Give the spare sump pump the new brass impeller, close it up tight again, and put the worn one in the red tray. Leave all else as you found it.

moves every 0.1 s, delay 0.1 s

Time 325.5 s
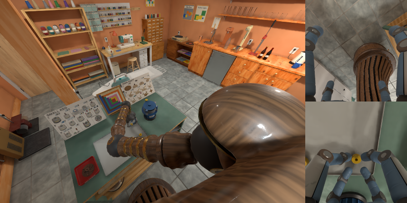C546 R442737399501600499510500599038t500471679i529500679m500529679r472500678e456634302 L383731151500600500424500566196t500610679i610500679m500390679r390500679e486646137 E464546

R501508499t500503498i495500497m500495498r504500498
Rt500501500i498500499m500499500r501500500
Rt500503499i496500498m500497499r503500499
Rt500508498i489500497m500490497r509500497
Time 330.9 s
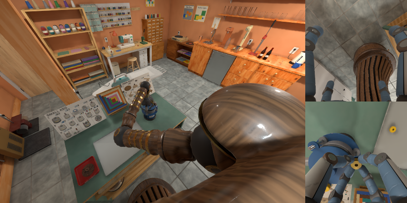C546 R485694414500600500400500502021t500481679i520500678m501521679r480501678e460634314 L383731151500600500424500566196t500610679i610500679m500390679r390500679e485646137 E464546

R501500500500552500500e485478503
R501500500500552499500
R501500500500552499500e487478504
R501500501500551500500
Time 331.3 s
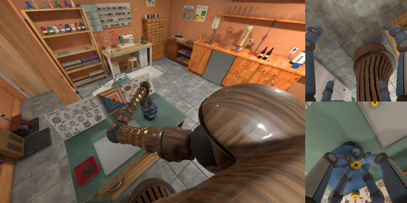C546 R485694414500600500431500573021t500481679i520500678m501521679r480501678e454625315 L383731151500600500425500566196t500610679i610500679m500390679r390500679e485646137 E464546

R501500501500550500500e490478506
R501500500500550500500
R501500500500550500500
R501500501500549500500e493481505
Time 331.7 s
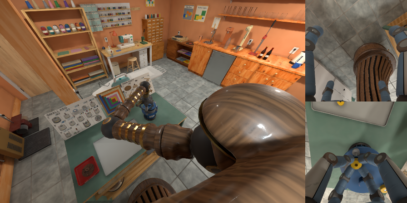C546 R485694414500600500500500600021t500480679i520500678m501520679r480501678e449616317 L383731151500600500424500566196t500610679i610500679m500390679r390500679e485646137 E464546

R501500501500549500500
R502500500500549500500e494481505
R502500500501549500500t500510494i484501492m499487493r513499493
R502500501500549500500
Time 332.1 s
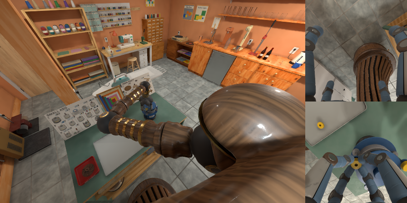C546 R484694414500600500568500573021t500480679i520500678m501520679r480501678e446608319 L383731151500600500424500566196t500610679i610500679m500390679r390500679e485646137 E464546

R502500500500549500500e496483506
R502500500500549500500
R502500500500549500500
R501500500500548500500e497486503
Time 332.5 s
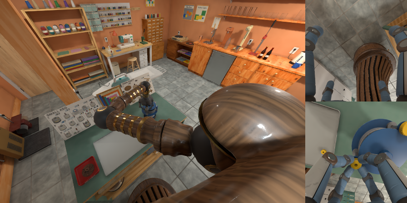C546 R485694414500600500600500507021t500480678i519500678m500520678r479500678e445600321 L383731151500600500424500566196t500610679i610500679m500390679r390500679e486646137 E464546

R501500500500548500500
R501500500500549500500e499487506
R502500500500549500500
R502500499500548500500e499488504
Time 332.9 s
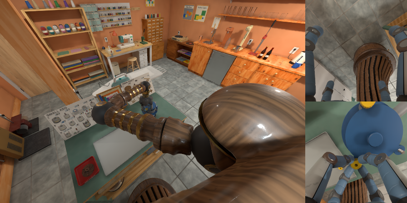C546 R484694414500600500578500438021t500480678i519501678m500521679r479500678e444594324 L383731151500600500424500566196t500610679i610500679m500390679r390500679e486646137 E464546

R501500500500547500500t500508496i488500493m501489494r511500494
R501500500500547500500t500503499i495500498m500496498r504500498
R501499500500546499500t500499500i501500500m499500500r499500500e499490503
R501500500500521500500t500499500i501500500m499501500
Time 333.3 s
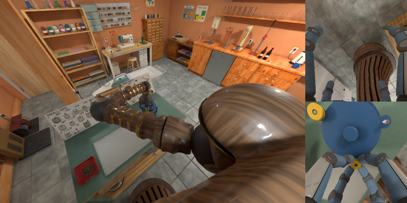C546 R485695414500600500517500401022t500480679i520500679m500521679r479500678e443590325 L383731151500600500424500566196t500610679i610500679m500390679r390500679e485646137 E464546

R501500500500483500500t500498500i502500500m500502500r498500500
R502500500500460500500t500498500i502500500m500502500r498500500e500509496
R501500499500454500500t500495500i506500500m501505500r495500500
R501499500500453500500t500494500i507500500m501505500r493500500
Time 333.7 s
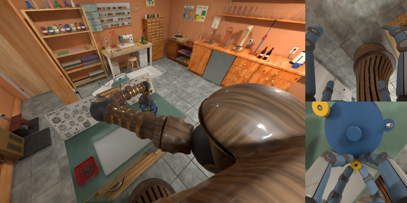C546 R485694414500600500543500410027t500477679i523501679m499524679r476500679e443590325 L383731151500600500425500566196t500610679i610500679m500390679r390500679e486646137 E464546

R502500499500452500500r495500500e502511498
R502500500500452501500i503499500
R502500500500452501500
R502500500500451500500e502513496
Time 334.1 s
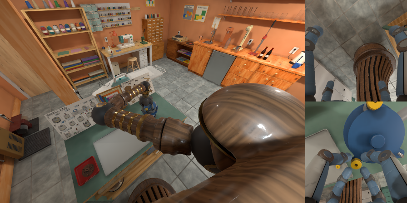C546 R485695414500600500592500462037t500472679i529500679m500528679r471500679e444595323 L383731151500600500424500566196t500610679i610500679m500390679r390500679e486646137 E464546

R501499500500451500500
R501500499500451500500
R502500500500451501500e504515497
R502500500500451501500
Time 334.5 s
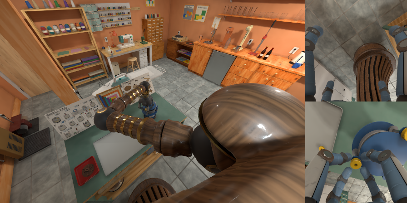C546 R485694414500600500594500535037t500472679i529500679m500528679r471500679e445602320 L383731151500600500424500566196t500610679i610500679m500390679r390500679e486646137 E464546

R502499500500452500500e504514497
R501500499500452500500
R501500500500451500500e505515496
R502500500500451500500
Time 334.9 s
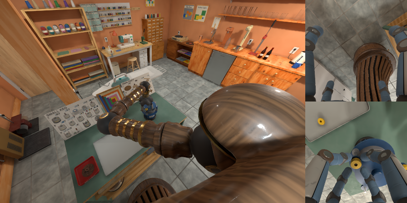C546 R485694414500600500545500589037t500472679i529500679m500528679r471500679e446608318 L383731151500600500424500566196t500610679i610500679m500390679r390500679e486646137 E464546

R502500500499451500500
R502500500499452500500e508518497
R501500500500452501500
R501500499500451501500e508518496
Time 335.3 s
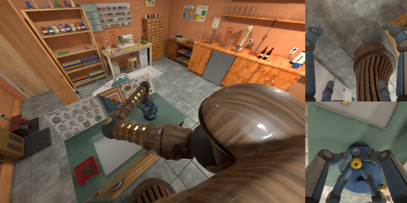C546 R485694414501600500472500596037t500472679i529500679m500528679r471500679e449616317 L383731151500600500424500566196t500610679i610500679m500390679r390500679e485646137 E464546

R501500499500450500500
R501499500500449500500e511520497
R502500500500449500500
R502500500500449501500e514520498
